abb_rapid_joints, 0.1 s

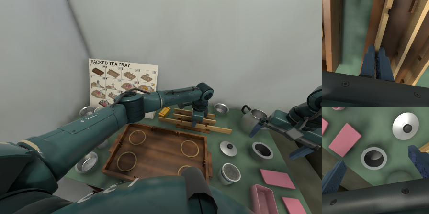R joints 90 69 -91 115 -91 88 -105, 403 -309 153, 0 0 -100, 48 88 0, 110. L joints 72 -7 -83 48 71 -84 -35, 530 -59 35, 0 0 -100, 100 1 0, 5. Torso joints 375. Base. Camera 110 19 528, 71 17 -69, 24 -97 0
T_ROB_R: MoveAbsJ [89.6,69.1,-91.4,115.2,-90.9,88.2,-105.2], vmax, fine, tool0;
T_ROB_R: g_MoveTo 110.0;
T_ROB_L: MoveAbsJ [72.1,-6.7,-83.3,47.7,71.1,-84.4,-35.2], vmax, fine, tool0;
T_ROB_L: g_MoveTo 5.0;
Set_torso [375.2];
Set_base [0.0,0.0,0.0];

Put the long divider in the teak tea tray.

T_ROB_R: MoveAbsJ [89.6,69.1,-91.4,115.2,-91.0,88.2,-105.2], vmax, fine, tool0;
T_ROB_L: MoveAbsJ [74.9,-3.3,-81.1,55.7,72.2,-89.3,-31.6], vmax, fine, tool0;
T_ROB_L: g_MoveTo 0.3;
Set_base [-0.2,-0.1,0.0];
